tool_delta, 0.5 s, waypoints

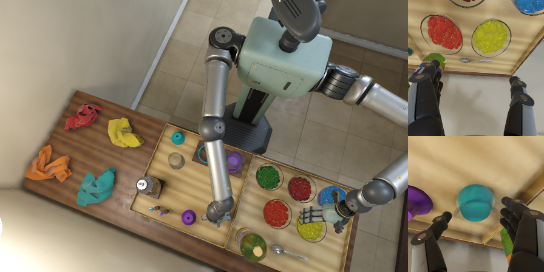R 52 1172 -92, 4 98 -17, 98 -1 18, 94, tips 0 -57 145, 23 55 147, 0 55 147, -23 56 147. L 471 981 -105, -15 91 -39, 94 0 -35, 126, tips 0 76 145, 23 -74 147, 0 -74 147, -23 -74 147. Base. Camera 1232, -1 96 27, 100 1 0

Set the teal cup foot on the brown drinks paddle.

R500499502500500500491t500504500i500496500m500495500r500496500 L500500500500500500500 B500500500
